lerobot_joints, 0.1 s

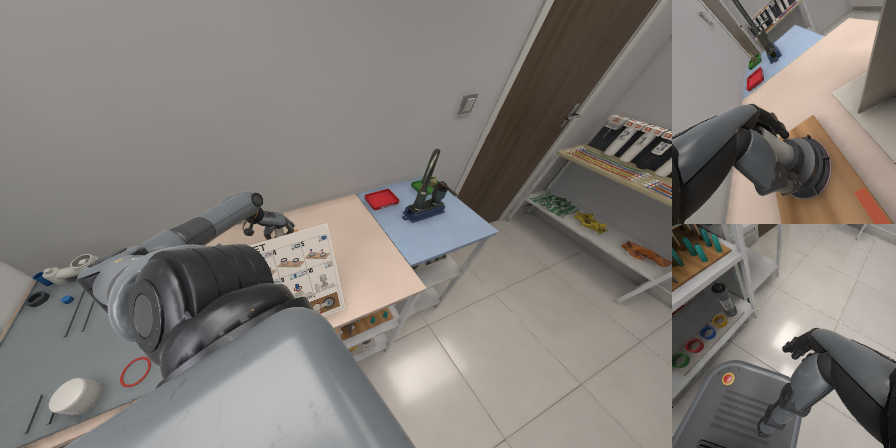R joints -14 13 -33 52 -148 16 -162, 190 -65 578, -37 37 -85, 90 -9 -43, 96, tips 17 -13 122, 29 106 123, 6 107 125, -18 107 121. L joints -41 50 29 90 91 -50 -50, 256 650 906, -1 0 -100, -99 10 1, 56, tips 16 -10 123, 27 -82 124, 6 -82 124, -13 -40 66. Torso joints 808. Base. Head 54 46. Camera 96 65 1564, 41 56 -72, 81 -59 0
{"right_j1.pos": -14.4, "right_j2.pos": 12.8, "right_j3.pos": -32.6, "right_j4.pos": 52.2, "right_j5.pos": -148.3, "right_j6.pos": 15.9, "right_j7.pos": -162.3, "right_grip.pos": 100, "right_thumb_x.pos": 16.9, "right_thumb_y.pos": -12.7, "right_thumb_z.pos": 121.9, "right_index_x.pos": 29.1, "right_index_y.pos": 106.0, "right_index_z.pos": 123.5, "right_middle_x.pos": 5.6, "right_middle_y.pos": 107.1, "right_middle_z.pos": 124.6, "right_ring_x.pos": -18.0, "right_ring_y.pos": 106.9, "right_ring_z.pos": 121.1, "left_j1.pos": -40.9, "left_j2.pos": 50.5, "left_j3.pos": 29.3, "left_j4.pos": 89.7, "left_j5.pos": 91.3, "left_j6.pos": -49.5, "left_j7.pos": -50.2, "left_grip.pos": 58, "left_thumb_x.pos": 16.5, "left_thumb_y.pos": -9.9, "left_thumb_z.pos": 123.4, "left_index_x.pos": 26.8, "left_index_y.pos": -82.4, "left_index_z.pos": 124.2, "left_middle_x.pos": 5.6, "left_middle_y.pos": -82.4, "left_middle_z.pos": 124.1, "left_ring_x.pos": -13.1, "left_ring_y.pos": -40.3, "left_ring_z.pos": 66.4, "t1.pos": 807.8, "forward.pos": 0.0, "left.pos": 0.0, "turn_left.pos": 0.0, "pan.pos": 54.0, "tilt.pos": 45.8}

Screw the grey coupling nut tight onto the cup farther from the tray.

{"right_j1.pos": -14.5, "right_j2.pos": 12.7, "right_j3.pos": -32.3, "right_j4.pos": 52.4, "right_j5.pos": -148.7, "right_j6.pos": 16.1, "right_j7.pos": -162.2, "right_grip.pos": 100, "right_thumb_x.pos": 16.8, "right_thumb_y.pos": -12.7, "right_thumb_z.pos": 121.9, "right_index_x.pos": 29.1, "right_index_y.pos": 105.9, "right_index_z.pos": 123.5, "right_middle_x.pos": 5.6, "right_middle_y.pos": 107.0, "right_middle_z.pos": 124.6, "right_ring_x.pos": -18.0, "right_ring_y.pos": 106.8, "right_ring_z.pos": 121.1, "left_j1.pos": -42.4, "left_j2.pos": 49.9, "left_j3.pos": 29.0, "left_j4.pos": 91.8, "left_j5.pos": 89.1, "left_j6.pos": -46.2, "left_j7.pos": -45.0, "left_grip.pos": 58, "left_thumb_x.pos": 16.6, "left_thumb_y.pos": -9.2, "left_thumb_z.pos": 123.4, "left_index_x.pos": 27.2, "left_index_y.pos": -82.5, "left_index_z.pos": 124.2, "left_middle_x.pos": 5.6, "left_middle_y.pos": -82.5, "left_middle_z.pos": 124.2, "left_ring_x.pos": -13.3, "left_ring_y.pos": -40.3, "left_ring_z.pos": 66.6, "t1.pos": 807.5, "forward.pos": 0.0, "left.pos": 0.0, "turn_left.pos": 0.0, "pan.pos": 53.9, "tilt.pos": 45.8}
